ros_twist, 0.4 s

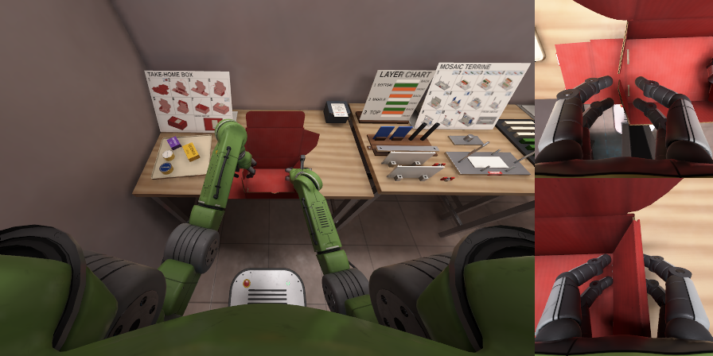R 571 -139 30, 68 -3 -73, -2 -100 2, 34, tips 19 -25 147, 18 25 147, -18 25 146, -18 -25 146. L 523 103 110, 17 -1 -99, -6 -100 0, 30, tips 18 23 147, 18 -23 146, -18 -23 146, -18 23 147. Base. Head 0 57. Camera 102 0 721, 54 0 -84, 0 -100 0

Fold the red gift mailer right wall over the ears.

right_twist: {linear: {x: -0.019, y: -0.001, z: -0.009}, angular: {x: -0.01, y: 0.42, z: 0.00}}
right_gripper: {position: 0.034}
right_thumb: {thumb_x: 0.000, thumb_y: 0.000, thumb_z: 0.000}
right_index: {index_x: 0.000, index_y: 0.000, index_z: 0.000}
right_middle: {middle_x: 0.000, middle_y: 0.003, middle_z: 0.000}
right_ring: {ring_x: 0.000, ring_y: 0.000, ring_z: 0.000}
left_twist: {linear: {x: -0.001, y: 0.000, z: 0.001}, angular: {x: 0.00, y: 0.00, z: 0.00}}
left_gripper: {position: 0.030}
left_thumb: {thumb_x: 0.000, thumb_y: 0.000, thumb_z: 0.000}
left_index: {index_x: 0.000, index_y: 0.000, index_z: 0.000}
left_middle: {middle_x: 0.000, middle_y: 0.000, middle_z: 0.000}
left_ring: {ring_x: 0.000, ring_y: 0.000, ring_z: 0.000}
cmd_vel: {linear: {x: 0.000, y: 0.000}, angular: {z: 0.000}}
head: {pan: 0.00, tilt: 0.00}
